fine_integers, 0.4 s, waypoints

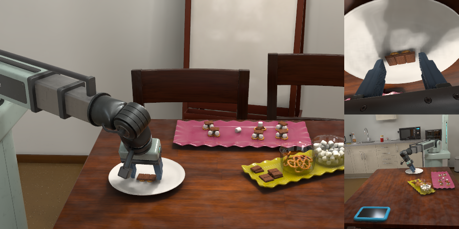R 606 -261 789, 4 47 -88, -100 9 0, 59. Camera 797 -1452 1470, -9 91 -40, 100 9 -3
60560,-26069,78924,-18502,20233,4627,5886

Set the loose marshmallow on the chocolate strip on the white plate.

61342,-25219,82224,-18249,20670,4355,5886
